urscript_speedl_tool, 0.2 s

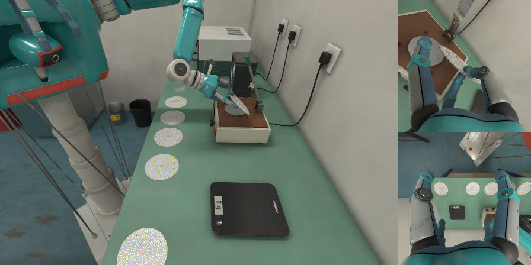R -308 93 385, 0 100 0, 72 0 69, 126, tips 0 -73 123, 72 0 123, 0 72 123, -72 0 123. L 121 343 622, 88 46 10, 46 -89 6, 0, tips 0 6 123, 76 0 122, 0 -2 121, -75 0 122. Camera 559, 1 65 76, 100 -1 0

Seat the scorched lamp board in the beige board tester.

speedl(in_tool([0.000, 0.000, 0.000, 0.00, 0.00, 0.00]), a=5) # right
rq_move(0) # right
set_thumb([0.000, 0.000, 0.000]) # right
set_index([0.000, 0.000, 0.000]) # right
set_middle([0.000, 0.000, 0.000]) # right
set_ring([0.000, 0.000, 0.000]) # right
speedl(in_tool([0.215, -0.005, 0.048, 0.01, 0.20, -0.10]), a=5) # left
rq_move(255) # left
set_thumb([0.000, 0.000, 0.000]) # left
set_index([0.000, 0.000, 0.000]) # left
set_middle([0.000, 0.000, 0.000]) # left
set_ring([0.000, 0.000, 0.000]) # left
